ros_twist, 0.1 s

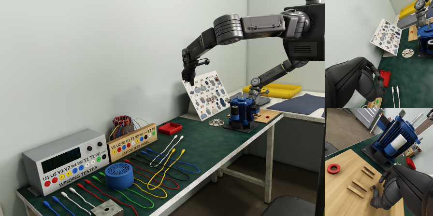R 438 -207 31, 0 0 -100, 5 100 0, 13, tips 14 21 91, 14 57 92, 6 37 62, -9 33 56, -18 33 50. L 508 321 320, 0 0 -100, -76 65 -1, 4, tips 14 -27 90, 15 -48 92, 5 -38 52, -9 -35 47, -18 -35 42. Base. Camera -338 1377 627, 68 -67 -29, -72 -69 -8

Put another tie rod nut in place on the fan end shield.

right_twist: {linear: {x: 0.004, y: 0.000, z: -0.047}, angular: {x: 0.00, y: 0.00, z: 0.00}}
right_gripper: {position: 0.013}
right_thumb: {thumb_x: 0.000, thumb_y: 0.000, thumb_z: 0.000}
right_index: {index_x: 0.000, index_y: 0.000, index_z: 0.000}
right_middle: {middle_x: 0.000, middle_y: 0.000, middle_z: 0.000}
right_ring: {ring_x: 0.000, ring_y: 0.000, ring_z: 0.000}
right_little: {little_x: 0.000, little_y: 0.000, little_z: 0.000}
left_twist: {linear: {x: 0.000, y: 0.000, z: 0.000}, angular: {x: 0.00, y: 0.00, z: 0.00}}
left_gripper: {position: 0.000}
left_thumb: {thumb_x: 0.000, thumb_y: 0.000, thumb_z: 0.000}
left_index: {index_x: 0.000, index_y: 0.000, index_z: 0.000}
left_middle: {middle_x: 0.000, middle_y: 0.000, middle_z: 0.000}
left_ring: {ring_x: 0.000, ring_y: 0.000, ring_z: 0.000}
left_little: {little_x: 0.000, little_y: 0.000, little_z: 0.000}
cmd_vel: {linear: {x: 0.000, y: 0.000}, angular: {z: 0.00}}
